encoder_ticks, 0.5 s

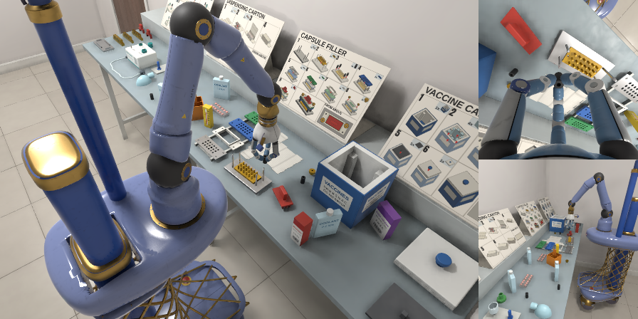R joints -27 20 -27 127 14 36 -104, 416 17 135, 1 -1 -100, -7 100 -1, 9, tips 0 -12 146, 12 6 146, -10 6 145. Torso joints 562. Base. Camera -159 -570 906, 44 57 -69, 79 -62 0
1742,2274,1744,3492,2208,2453,863,9,0,-12,146,12,6,146,-10,6,145,562,0,0,2048

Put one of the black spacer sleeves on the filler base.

1754,2288,1758,3496,2224,2435,846,8,1,8,135,-13,-9,127,12,-5,130,562,0,0,2048
